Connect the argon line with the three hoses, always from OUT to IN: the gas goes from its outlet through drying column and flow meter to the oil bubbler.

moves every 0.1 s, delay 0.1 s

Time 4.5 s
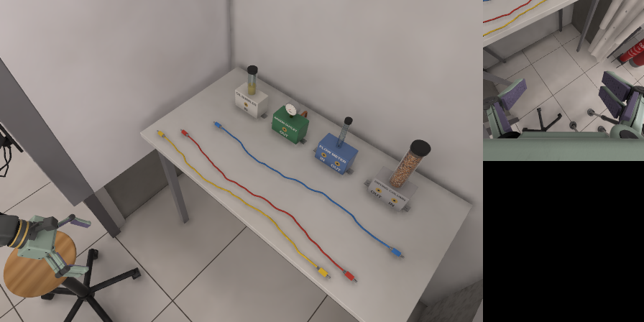C554 R400704331565575510519496402120e293716307

hold
R500498500
R500491500e500491500
R500483500e500483500
R500477500e500478500
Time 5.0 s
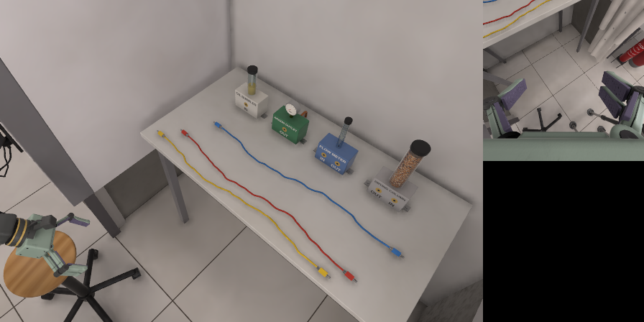C554 R400700331565575510519496402120e293712307

R500475500e501476501
R500476500e501477501
R500480500e500480500
R500480500e500480500
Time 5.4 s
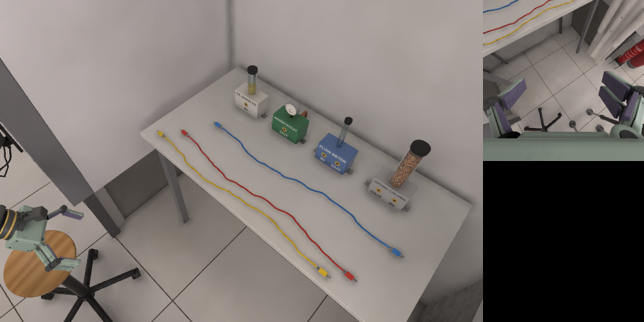C554 R399689332565575510519496402120e293702307

R500481500e500481500
R500485500e499484499
R500492500e498490499
R500498500
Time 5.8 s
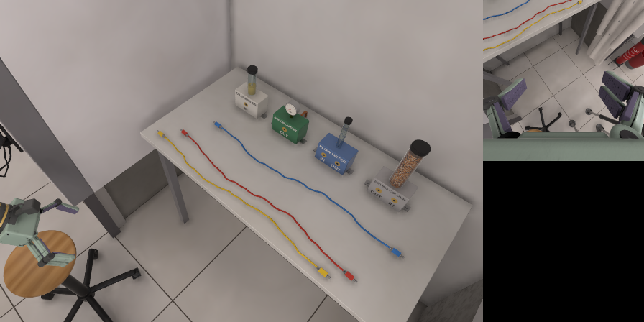C554 R399683331565575510519497402120e293695307

hold
hold
hold
hold
B502498502
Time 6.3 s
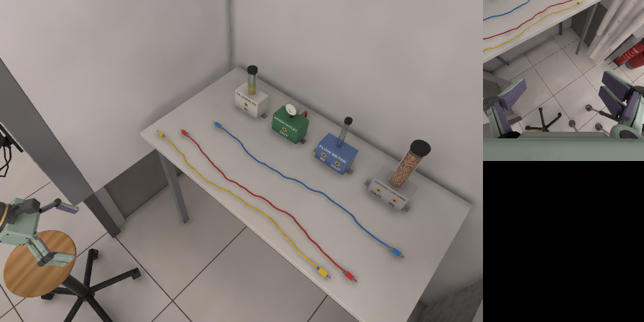C554 R399683331565575510519496402120e293695307

B508494505
B515488510
B521483515
B527479520
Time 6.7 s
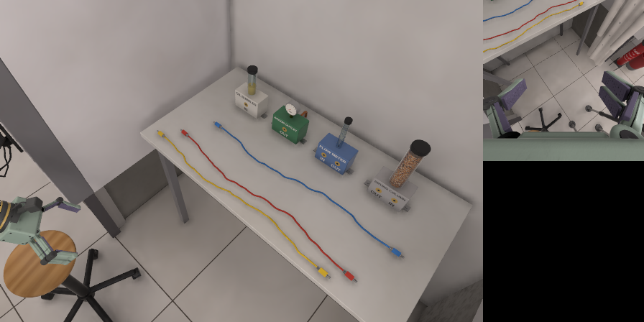C554 R403683333565575511521496402120e297695307

B533475523
B538471526
B542467529
B546464533
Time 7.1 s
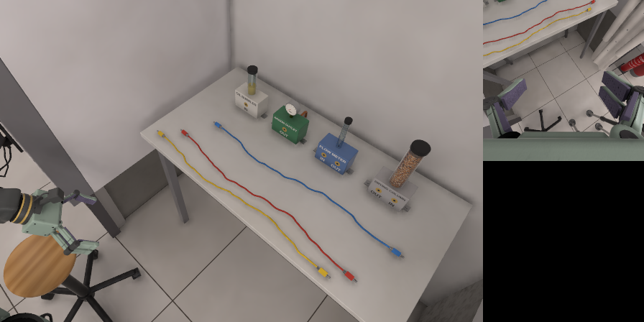C554 R414683341564575516528496404120e312695306

B549463535
B552461536
B552460536
B554459538
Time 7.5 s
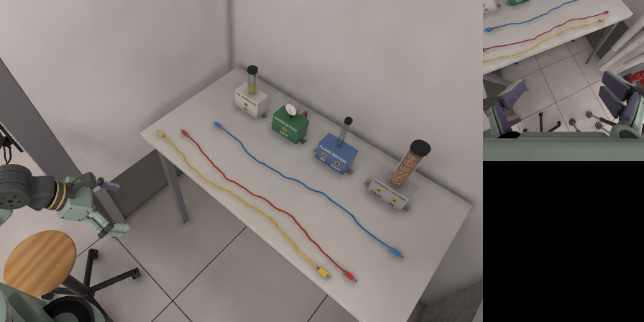C554 R428683352562575523538496408120e331695307

B552461537
B551461536
B549462535
B546465532
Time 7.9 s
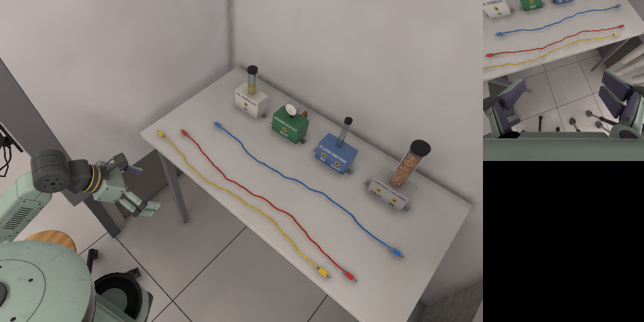C554 R443683367559575529548496413120e351695310

B543467530
B539471527
B534474524
B529478521
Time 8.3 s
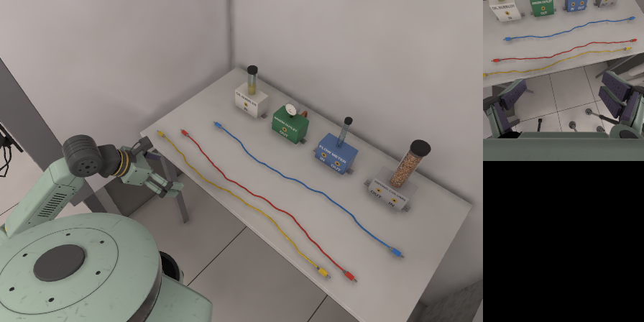C554 R453683379556575535556496417120e365695315

B522482516
B516487512
B510492507
hold
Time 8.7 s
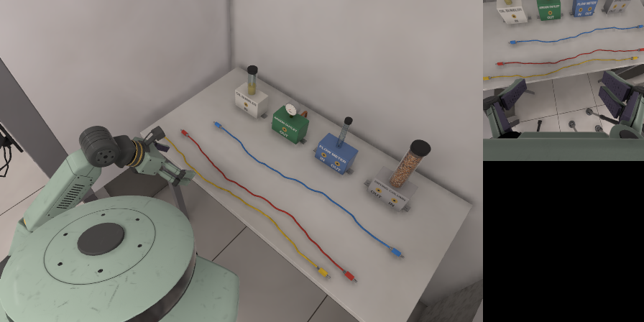C554 R457683385554575537560496420120e372695317

hold
hold
R500500500
hold
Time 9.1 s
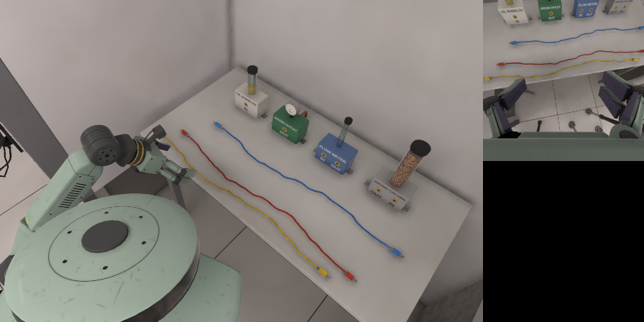C554 R457683386554575537560496420120e372695317

hold
hold
R503504508500500500460
R508508517500500500460
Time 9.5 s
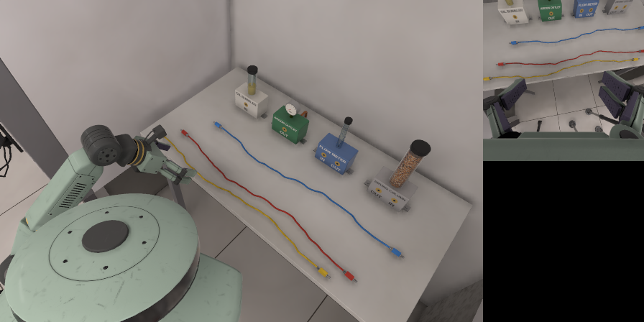C554 R458684387554575537560496420120e372695318

R512513526500500500460
R515516534500498500460
R517519541501490498460
R518521545503482496460
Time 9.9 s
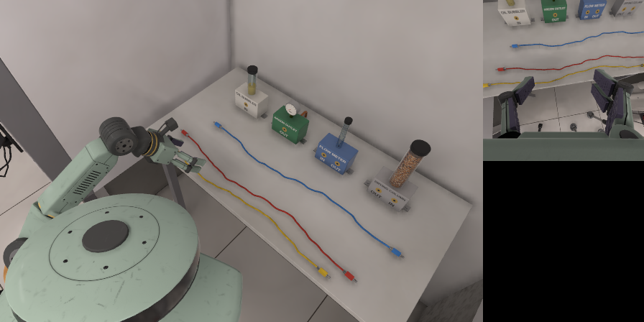C554 R464691402553575540565495424090e373692327

R517520542504477496460
R515518538504475495460
R513517534504474495460e512464502
R511516531504474495462e513472514
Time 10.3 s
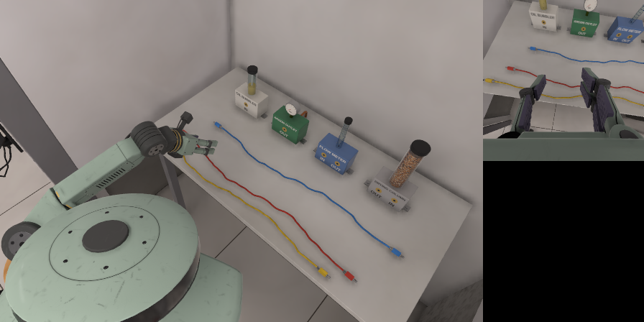C554 R471699419539570560587493451053e377679329

R511515529504474494500e513484528
R511515529504474494500e515492541
R510514528504474495500e518496549
R510513527504474495500e522501555
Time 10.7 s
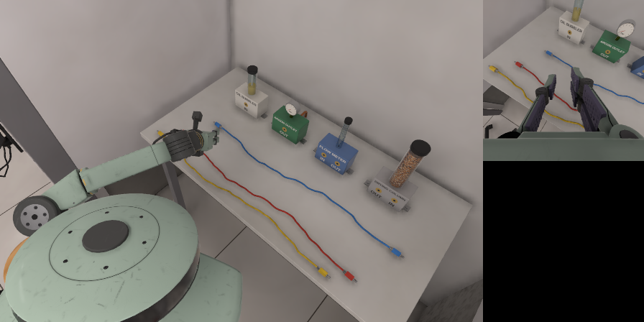C554 R476706432518564574598487486024e384674346

R510514527504473495500e527507560
R510515528504473495500e532513561
R510516528504474495500e537513557
R510517527504474495500e541505549
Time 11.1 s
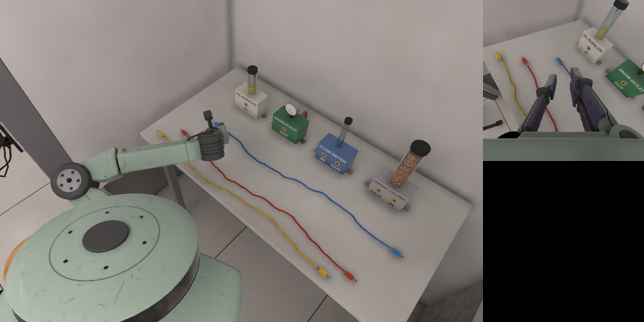C554 R480713444493560580595479524024e397679371

R511518528504474495500
R511520529504474495500
R511522530503475495500
R510524529503478496500e545506529
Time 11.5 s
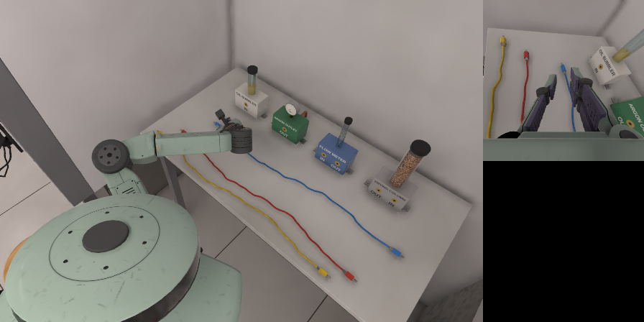C554 R485722457468558575577471556024e417681388

R509524527503483497500e538507522
R507522523502488498500
R503520516501494498500
R501516510
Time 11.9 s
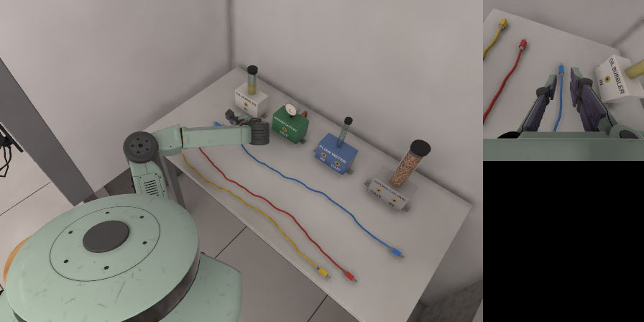C554 R488732467456557569564467569024e430685396

R500508504500500500500
R501502501
hold
hold
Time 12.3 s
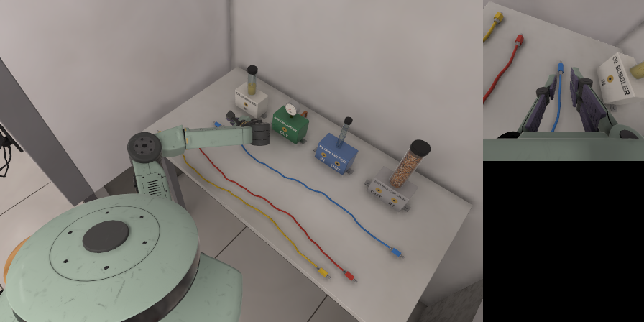C554 R488734468456557569564467569024e430687397

hold
R490511511
R481523522
R477527527501499500500
R479525525
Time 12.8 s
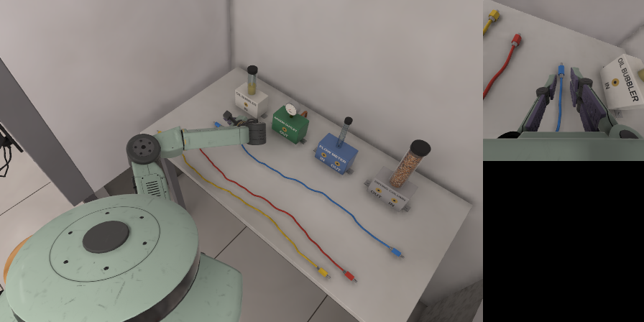C554 R483740474456557569564467569024e428691397

R487520517
R494515510
R499509506
R500505503
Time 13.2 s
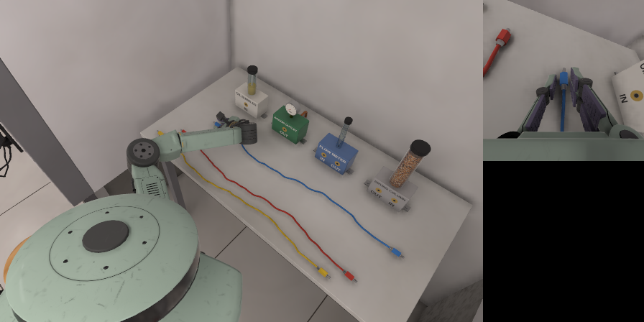C554 R478748481455557569564466569024e427695398

R500503501
hold
hold
hold
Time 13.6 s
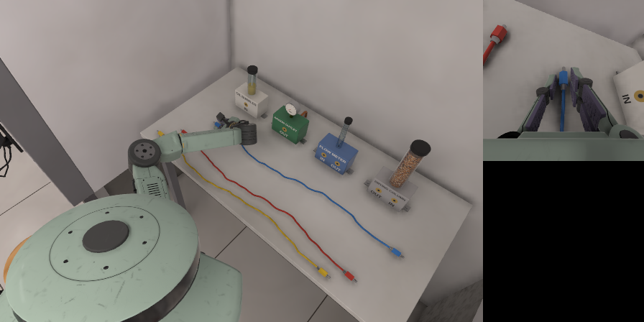C554 R478749481455557569564466569024e427696398

R499501501
R499502502499500499476
hold
hold
hold
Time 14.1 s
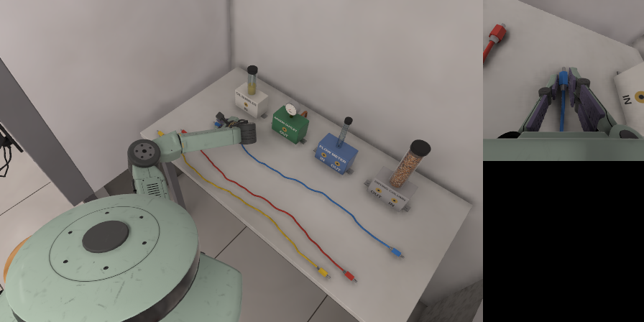C554 R478749482456558569563466569017e427696398

hold
hold
hold
hold
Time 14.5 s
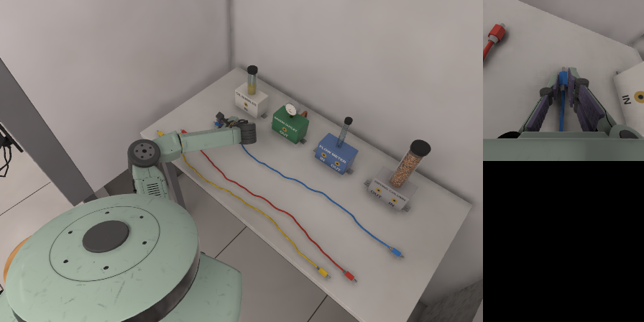C554 R478749482456558569563466569016e427696398

R500492500
R500481500499501501500
R503466500500506500500
R506457499500512500500
